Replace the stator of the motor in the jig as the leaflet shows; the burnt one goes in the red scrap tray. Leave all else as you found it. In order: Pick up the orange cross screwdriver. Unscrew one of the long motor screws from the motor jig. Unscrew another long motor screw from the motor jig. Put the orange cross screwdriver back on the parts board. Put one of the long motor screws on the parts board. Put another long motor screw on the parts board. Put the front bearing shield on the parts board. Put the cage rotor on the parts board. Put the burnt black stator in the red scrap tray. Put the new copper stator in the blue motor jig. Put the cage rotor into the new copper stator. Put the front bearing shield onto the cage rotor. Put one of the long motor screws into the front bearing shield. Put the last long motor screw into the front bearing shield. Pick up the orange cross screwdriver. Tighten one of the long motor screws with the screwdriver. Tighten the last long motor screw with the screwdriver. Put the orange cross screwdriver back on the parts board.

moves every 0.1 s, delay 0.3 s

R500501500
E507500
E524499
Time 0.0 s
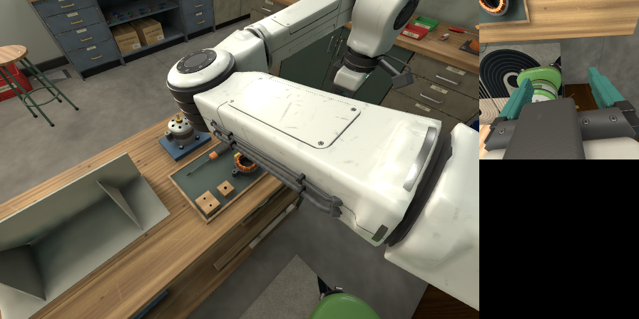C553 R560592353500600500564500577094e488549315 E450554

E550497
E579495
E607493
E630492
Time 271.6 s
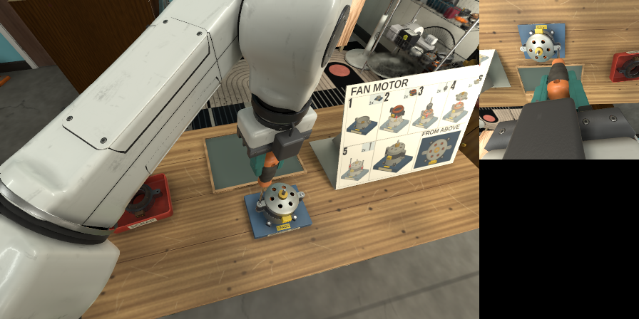C555 R511581301499600502418500443031e463540235 E488556

R500500497500441500500e501503501
R501500497500441500500e500494501
R501500498500441500500
R501499498500441500500e500500501
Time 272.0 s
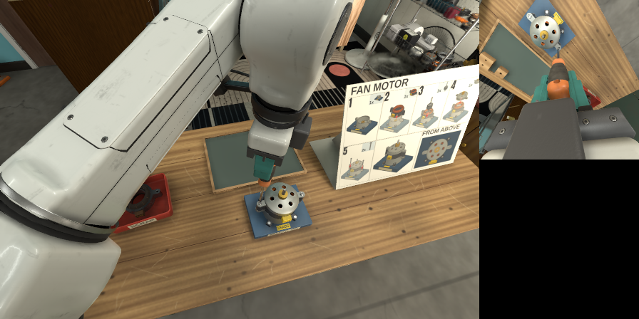C555 R511580300498600501489501401031e464541235 E488556

R501499498500441500500
R502499499500440500500e500499501
R502500499500440500500e500495501
R502500499500441500500
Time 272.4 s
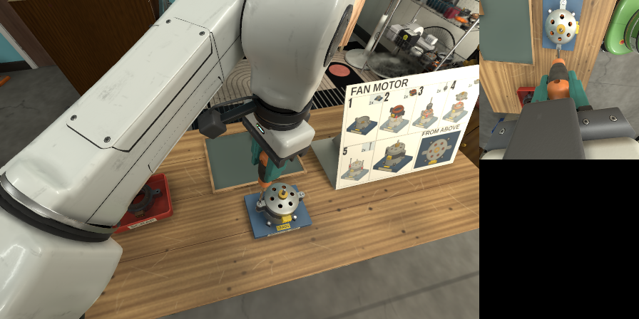C555 R511580299498600499568501426031e464541236 E488556

R502500499500441499500e501502500
R503500500500441499500
R503499501500441500500e499497499
R502499502500441500500e499495499
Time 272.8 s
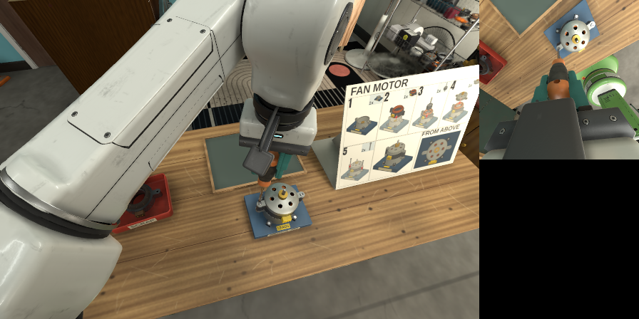C555 R512581299499600498600501503031e463540236 E488556

R501499501500441500500
R501500502500440500500e499503498
R501500502500444500500
R501503501500465500500e499498498
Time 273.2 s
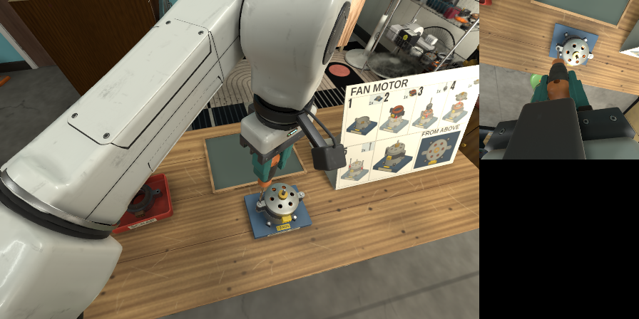C555 R513581299502600498563500577031e463540236 E488556

R501506500501487500500
Re499497497
R500503500500500500500
hold
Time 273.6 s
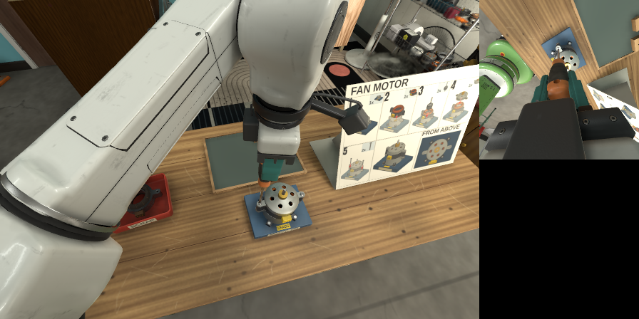C555 R513581300503600499507500600031e463540235 E488556

hold
R500503499500524500500e501506501
R499503499500548500500
R499503498500559500500
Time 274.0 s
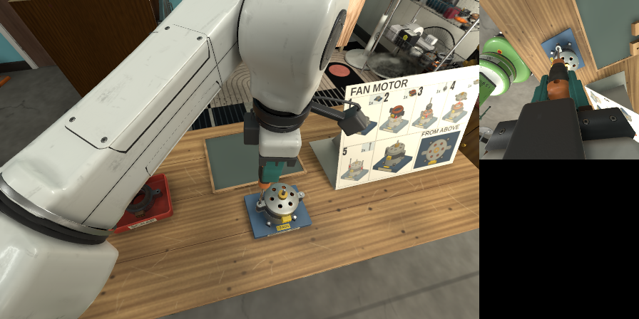C555 R513582300502600500504500600031e463539235 E488556

R498503498500560500500
R498503498500560501500e499497499
R498503499500560501500e500502500
R498503500500560501500
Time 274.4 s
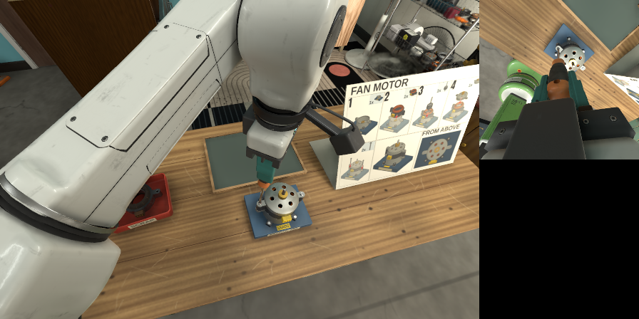C555 R513581299502600498563500578031e463540235 E488556

R497503500500560500500
R497503501500561500500
R498503501501561500500
R498503501501560501500
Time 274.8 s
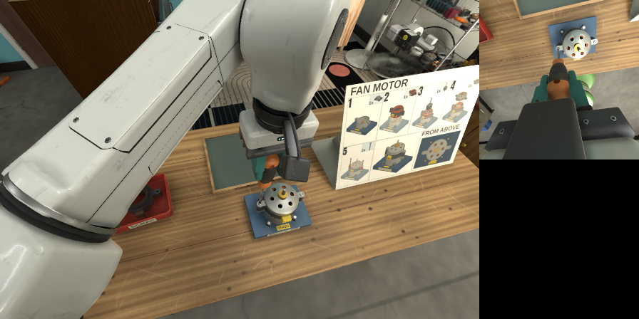C555 R512582299500600497600500504031e463540236 E488556

R498503502501560500500
R498503503500561500500
R499503503500561500500
R500503502501560500500
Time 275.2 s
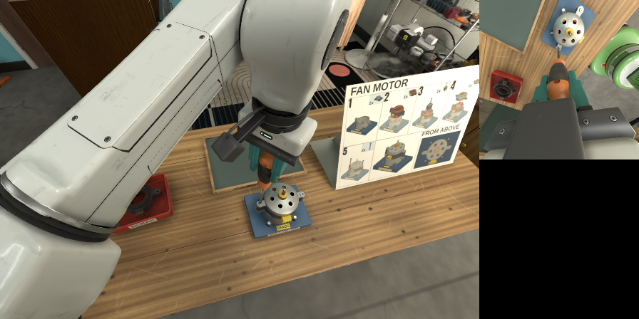C555 R511582299498600499568500427031e463540235 E488556

R500503502501560500500
R501503503500560500500
R501503503500561500500
R502503502501561500500
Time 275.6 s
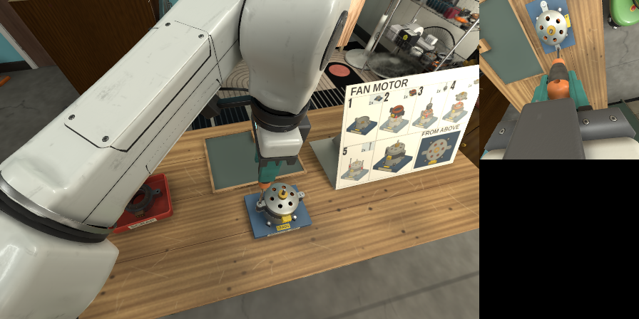C555 R511582300498600500500500400031e463539235 E488556

R502503501501560500500e501506499
R502503501500560500500
R502503501500557500500
R502500500500537500500
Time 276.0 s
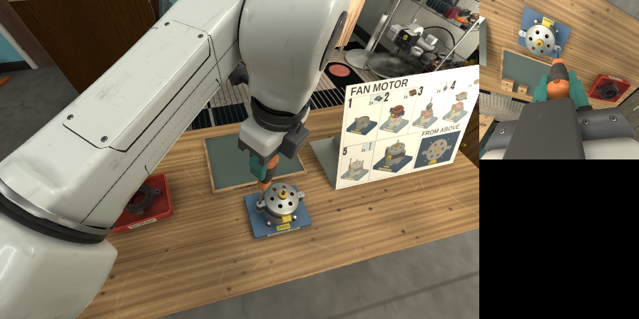C555 R511582301499600502424500435031e463539235 E488556

R501497500500511500500
R499496500500480500500
R498497500500455500500e499499499
R498499499500443500500
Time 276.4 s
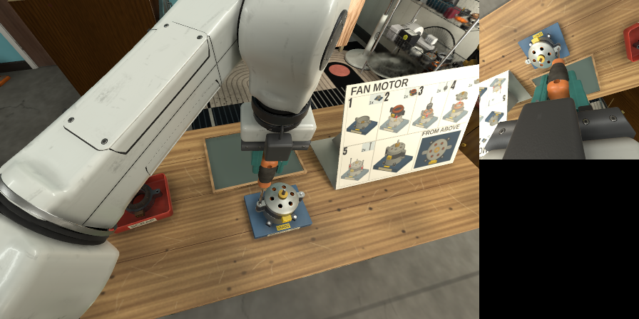C555 R512581301500600502400500501031e463540235 E488556

R498500498500441500500
R498500498500441500500
R499499498500441500500e500497501
R500499498500441501500e499493501
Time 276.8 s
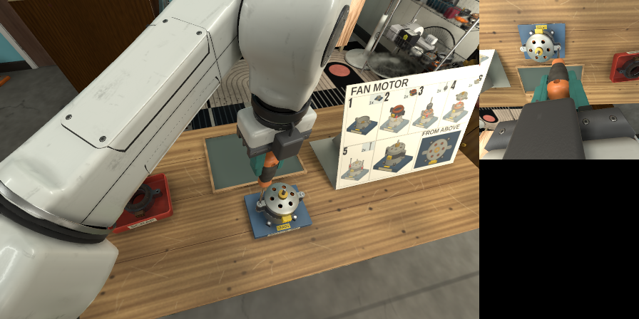C555 R511581301499600502418500443031e463541235 E488556

R500499497500441501500e500494502
R500500497500441500500
R500500497500441499500
R501499498500441500500e500499501
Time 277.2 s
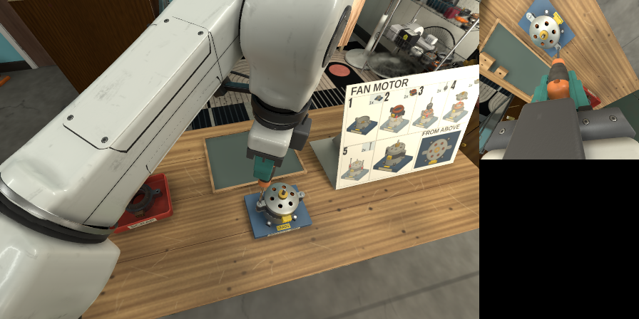C555 R511581300497600501479500402031e463540235 E488556

R502499499500441500500e498493499
R502499499500441500500
R502500499500440500500
R503500499500440500500e500502500
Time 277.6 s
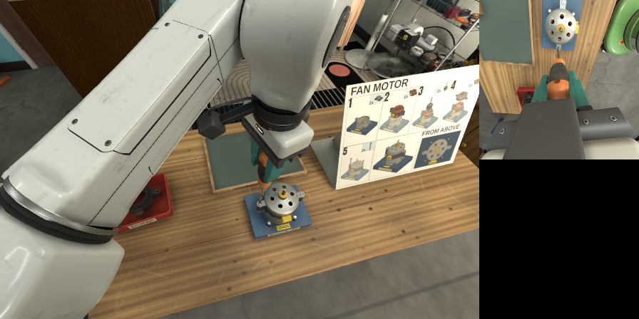C555 R511581299498600499559500420031e463541236 E488556

R503500499500441500500e498495497
R502500500500441500500
R502500501500441500500e500501500
R502499502500441500500
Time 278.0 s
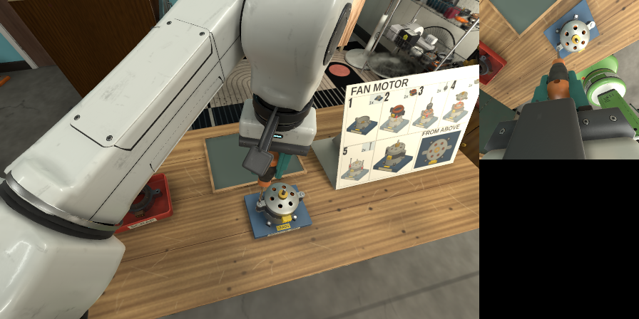C555 R512581299499600498600501503031e463540236 E488556

R502499501500441500500
R502499502501441500500e499497498
R501500502501444500500e498494496
R500503501500464500500
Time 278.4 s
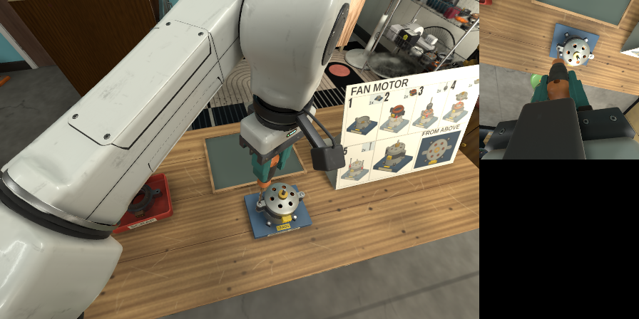C555 R513581299501600498563501578031e464541236 E488556

R500506500500486500500
R500505500
hold
hold
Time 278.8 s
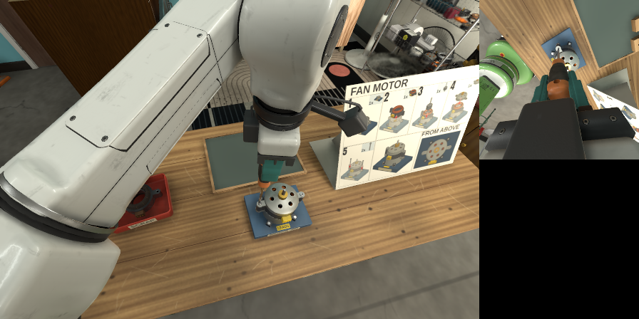C555 R513582300503600499505500600031e463540235 E488556

R500503499500524500500
R499503498500548500500e500498500
R499503498500559500500
R499504498500560501500
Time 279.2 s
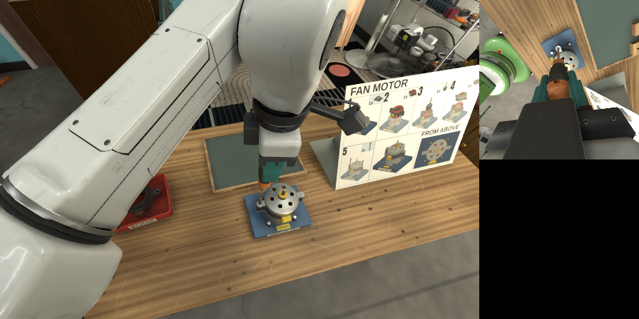C555 R513582300503600500504500600031e463541235 E488556

R498504499500561501500
R498504499500561500500
R497504499500560500500
R498504500501560500500e501505500
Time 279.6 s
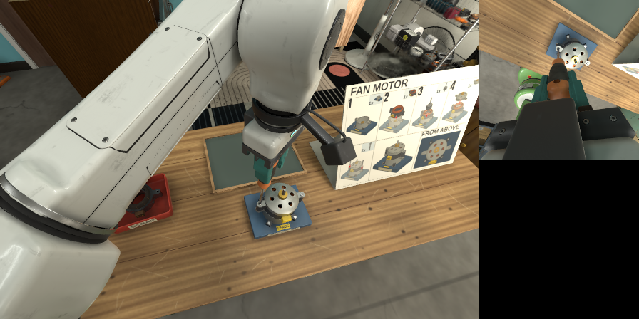C555 R513582299502600498571500571031e463540235 E488556

R498504501500560500500
R498504501500561501500
R498504501501561500500
R498504502501560500500
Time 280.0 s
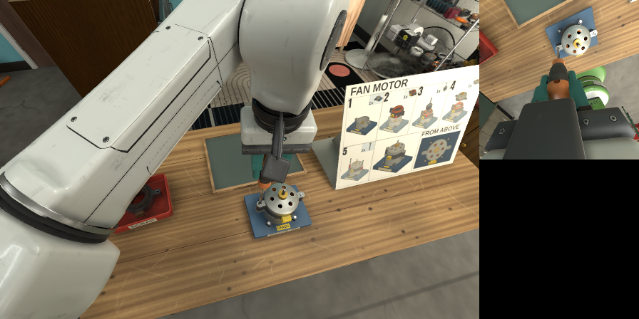C555 R512582298500600498600500493031e463540235 E488556

R499504503500560500500
R499504503500561500500
R500504503500561500500
R500504502501560500500
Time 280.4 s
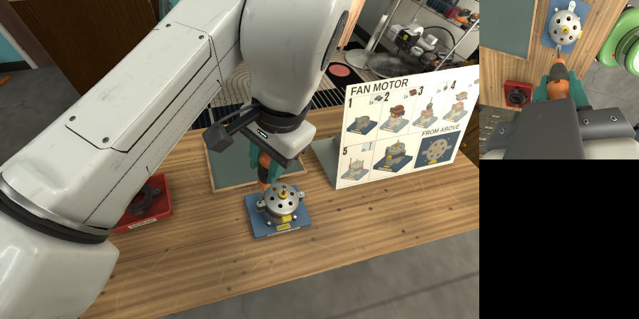C555 R511582299498600499551500414031e463539236 E488556

R501504502501560500500e501508498
R501504502500561500500e500506498
R502504502500561500500e500501499
R502504502500560500500e499498498
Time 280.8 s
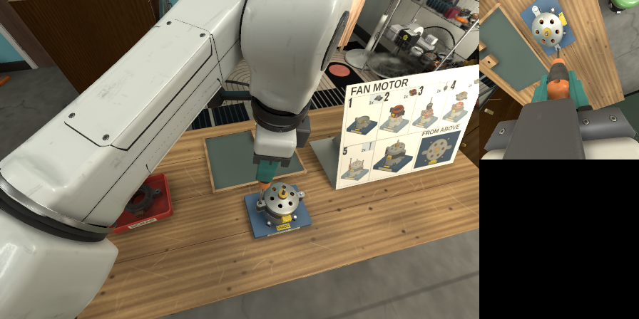C555 R511582300498600501479500402031e463539235 E488556

R502504501500560500500e500499499
R502503501500557500500e501506500
R501500500500537500500
R500497500500511500500
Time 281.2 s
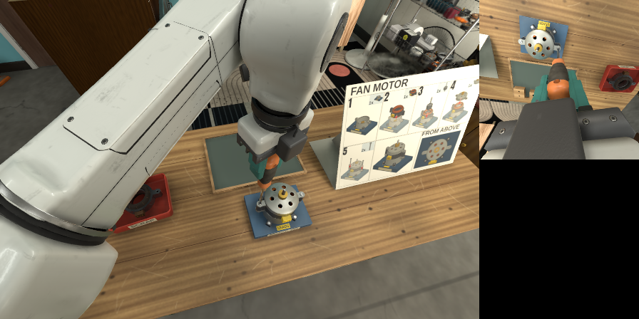C555 R511582301499600502412500452031e463539235 E488556

R499497500500479500500
R499498500500455500500
R498499499500444500500e501499502
R498499498500442500500e499495499
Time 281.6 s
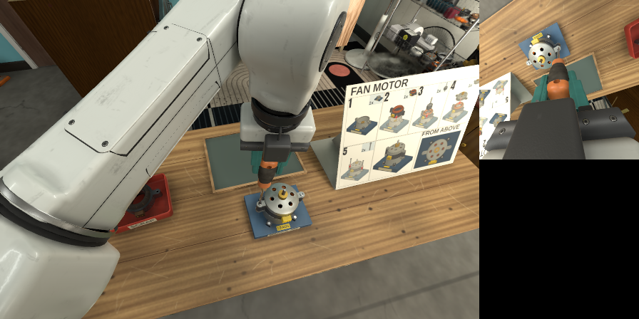C555 R512581301500600502400500498031e463540235 E488556

R499499498500441500500
R499500498500441500500e501500502
R499500498500441500500
R500499497500441500500
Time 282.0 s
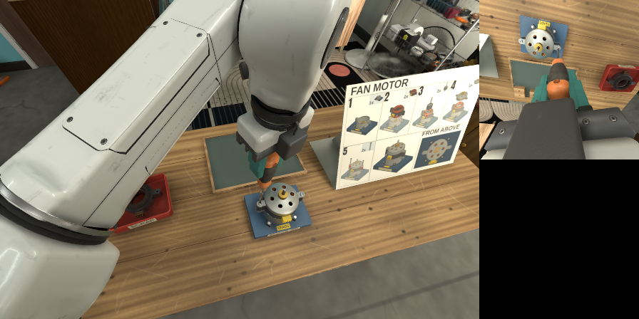C555 R511581301499600502424500435031e463540235 E488556

R501500497500440500500e500496501
R501500498500440500500
R501499498500441500500e500498501
R501500498500441500500
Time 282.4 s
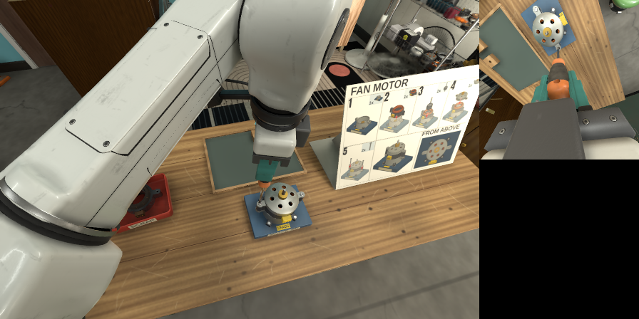C555 R511581299498600500510501401031e463541235 E488556

R502500498499441500500e499498500
R502500499500441500500e499494500
R502499500500441500500
R502499500500441500500
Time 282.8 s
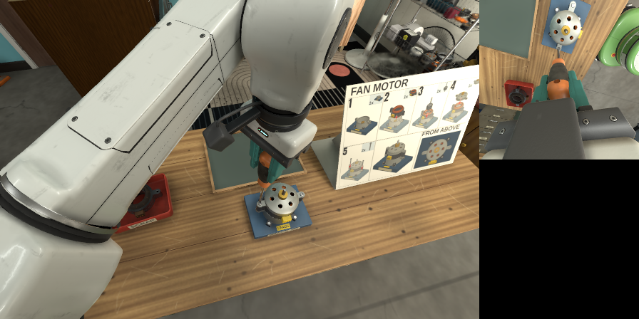C555 R511581299498600499575501434031e463541236 E488556

R503499500500441500500e501504501
R503500500500440500500e499497498
R502500501500440500500e499496498
R502500502500441500500
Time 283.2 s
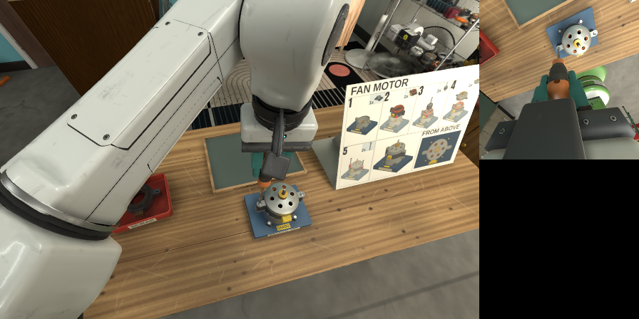C555 R512581299500600497599500514031e463540236 E488556

R502499502500441500500e500502500
R501500502501445500500
R500503501501464500500e499497497
R500506500500486500500
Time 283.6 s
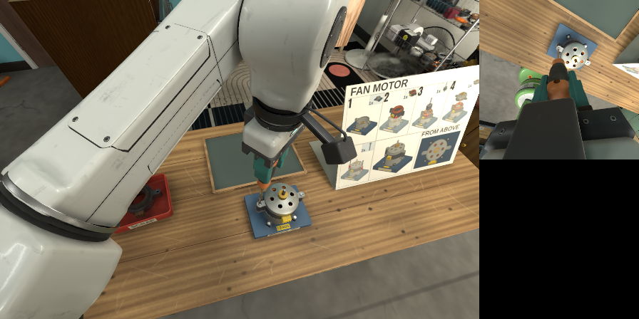C555 R513581299502600498554501584031e463541236 E488556

hold
R500504500
hold
hold
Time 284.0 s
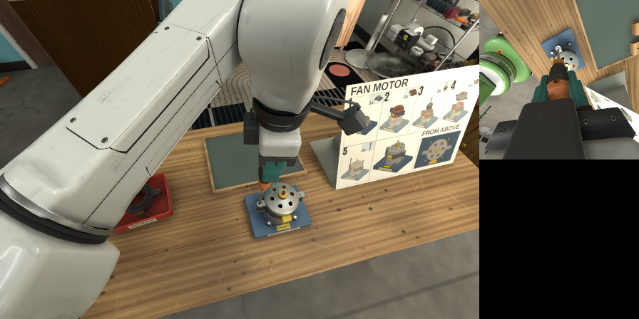C555 R513582300503600500504500600031e463540235 E488556

R499504499500524500500
R499504498500548500500
R499504498500559500500
R499504498500560501500
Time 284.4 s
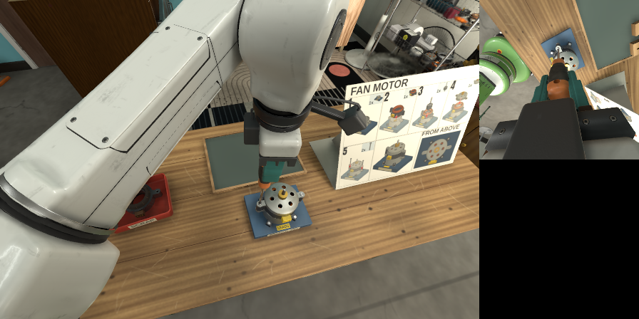C555 R513582300502600500504500600031e463540235 E488556

R498504498500561501500
R497504499500561500500
R497504499500560500500
R497504500500560501500
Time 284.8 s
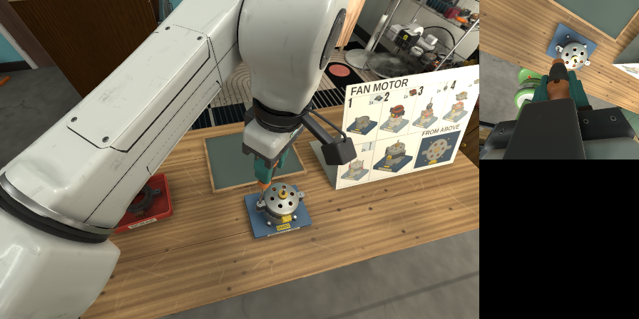C555 R513582299502600498571500571031e463540235 E488556

R498504500500561501500
R497504501500561500500e501505500
R498504501500560500500
R498504502500560500500
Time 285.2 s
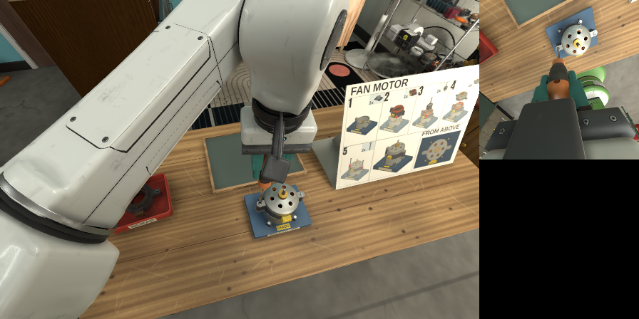C555 R512582298500600498600500493031e463539235 E488556

R499504502500561500500
R499504502500561500500
R500504502500561500500
R500504503500560500500
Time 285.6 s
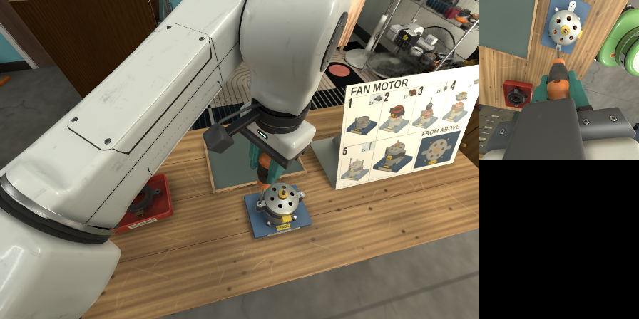C555 R511582299498600499551500414031e463540235 E488556

R501504503500560500500
R501504502500561500500
R502504502500561500500
R502504501500560500500
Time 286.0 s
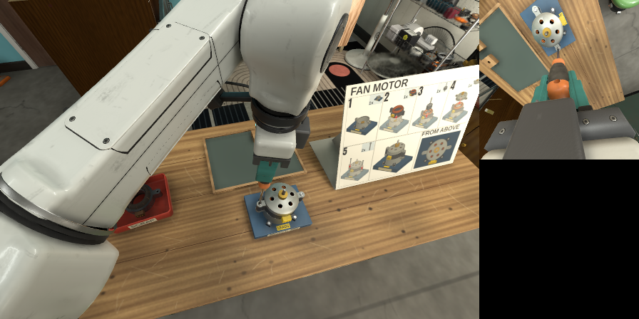C555 R511582300498600501469500405031e463539235 E488556

R502504501500560500500
R502504500500557500500
R501501500500537500500e501506500
R500498500500511500500
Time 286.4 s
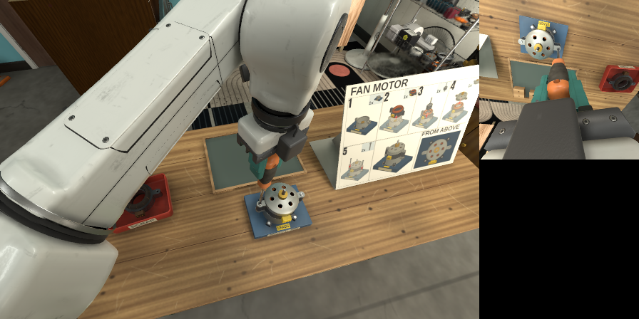C555 R511582301499600502412500452031e463539235 E488556

R499497500500480500500e499498499
R498497499500456500500
R498499499500444500500
R498500499500441500500e501501502
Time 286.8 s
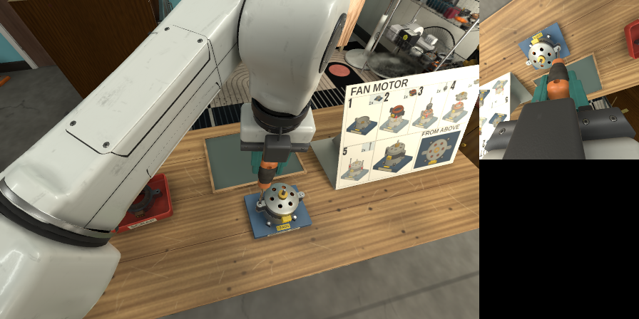C555 R512582301500600502400500501031e463541235 E488556

R499500498500441500500
R499499497500441500500
R499499497500441500500e501496502
R500500498500441501500e499493501
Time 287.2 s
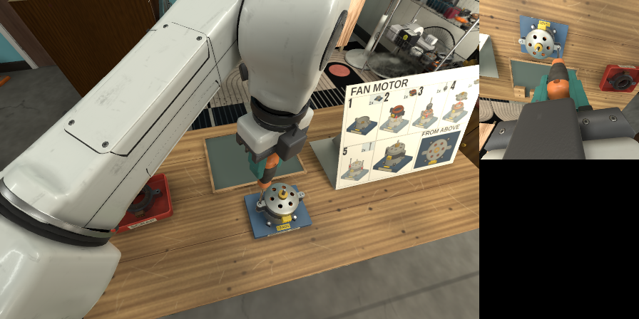C555 R511581301499600502424500435031e463540235 E488556

R500500497500440500500
R501500497500440500500e500504500
R501499498500441500500e500501501
R502499498500441500500e499495500
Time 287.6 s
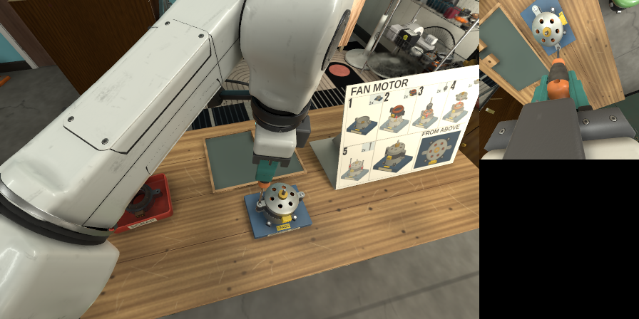C555 R511581300497600501499501400031e463540235 E488556

R502500498500441500500
R502500499500441500500e501501502
R503500500500441500500
R503499500500441500500e500497501
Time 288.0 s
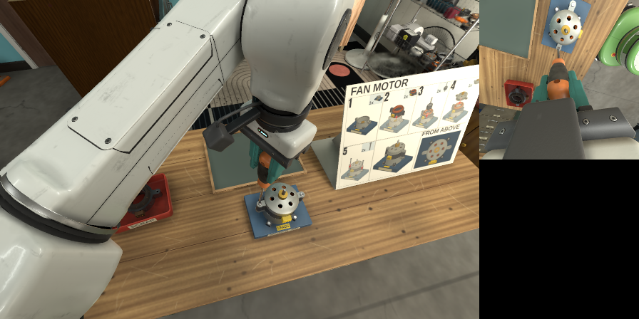C555 R511581299498600499575501434031e463540235 E488556

R503500500501441500500e499496498
R502500501501440500500
R502500501500440499500e501503500
R502499502500441500500
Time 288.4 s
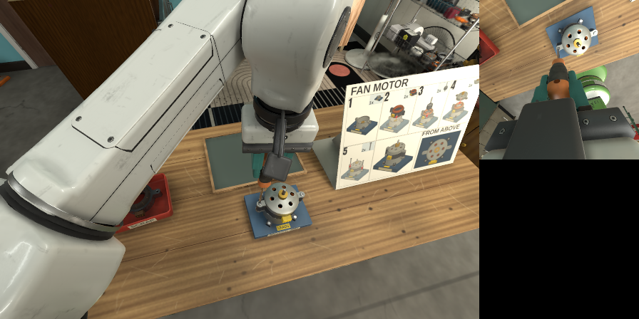C555 R512581298500600497597501524031e463539236 E488556

R501499502500441500500e499499498
R501500502501445500500e499495498
R500503501500464500500
R500506500500486500500
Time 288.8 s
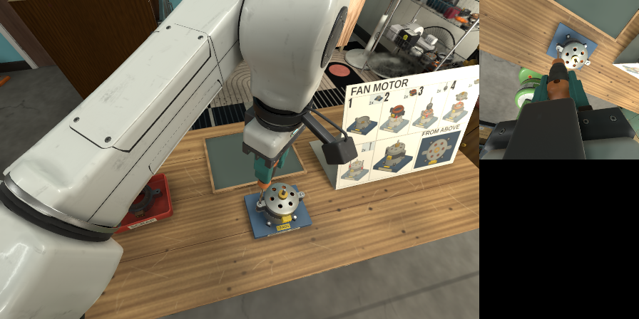C555 R513581299502600498554501584031e463541236 E488556

R500505500
hold
hold
R499504499500523500500
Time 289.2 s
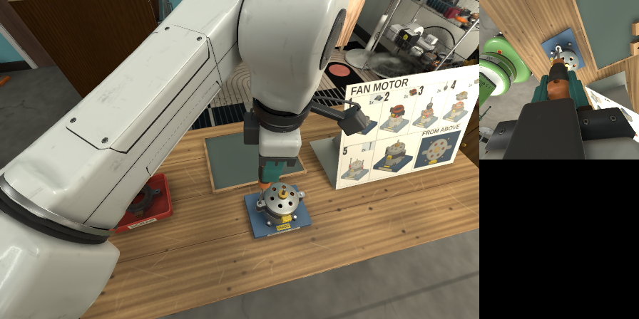C555 R513582300503600500504500600031e463540235 E488556

R499504498500546500500e501498501
R499504498500556501500
R499504498500557501500e501505501
R498504498500558501500e501505501
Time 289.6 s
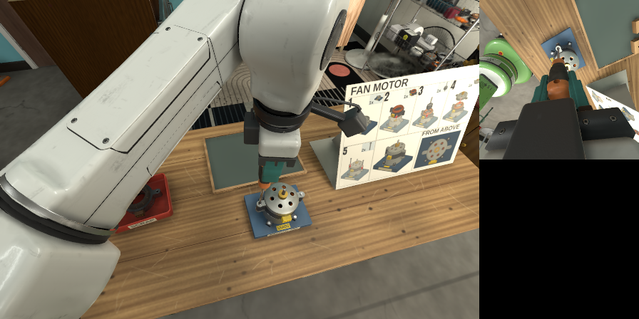C555 R513582299503600500515500599031e463540235 E488556

R498504499500556500500
R498504499500547500500
R498504500500537501500
R498504500500532501500
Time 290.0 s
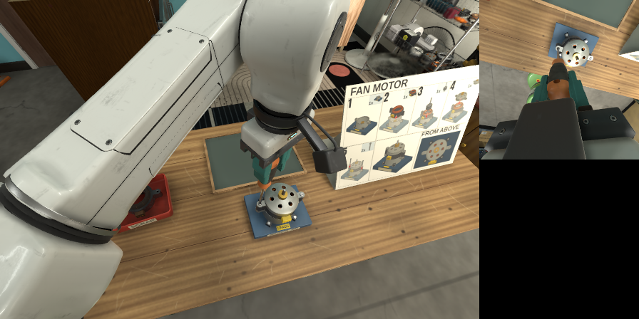C555 R513582299501600498582500558031e463540235 E488556

R498504500500531500500
R498504500500531500500
R499504501500532501500
R499504501500532501500
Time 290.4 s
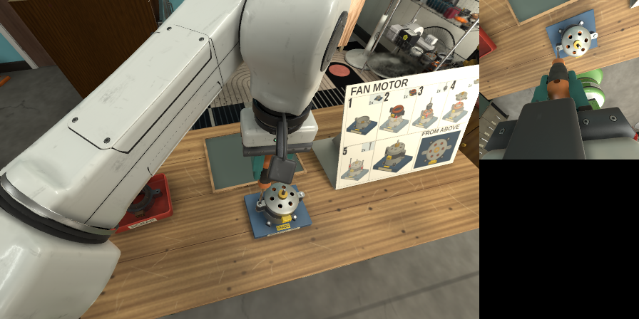C555 R512582298500600498600500504031e463540235 E488556

R499504501500531501500
R498504501500531500500
R498504501500531500500
R499504501501531500500e501505499
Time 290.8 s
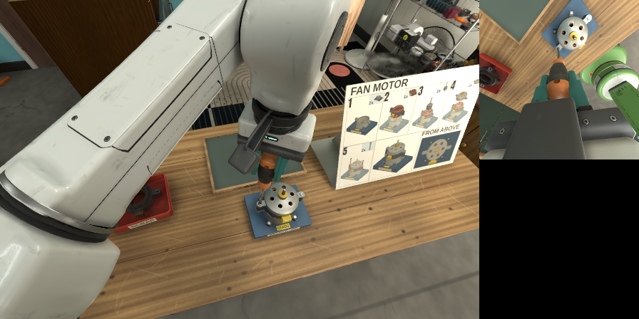C555 R511582299499600498590500456031e463539235 E488556

R499504501501531501500e502506501
R499504501500531501500
R499504502500532500500
R499504502500532500500
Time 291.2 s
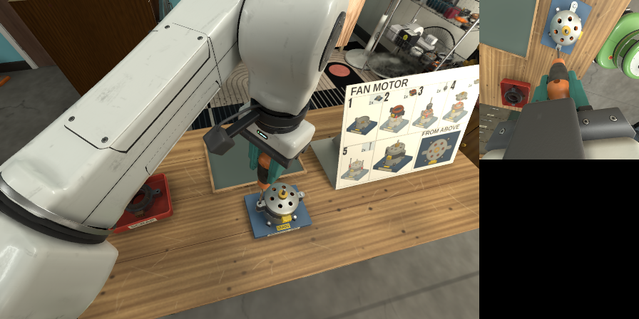C555 R511582299498600499563500423031e463540235 E488556

R500504501501532500500
R500504501501532501500
R500504502501531501500e499498498
R500504502500524500500e500498500
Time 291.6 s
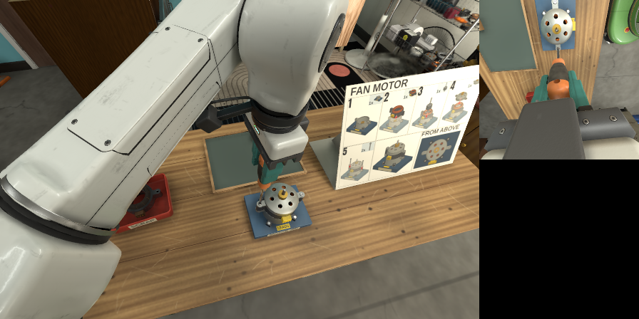C555 R511582299498600499525500403031e463540235 E488556

R500504501500516500500e501502501
R500504501501513501500e501508500
R501504500501513501500
R500504501500512500500
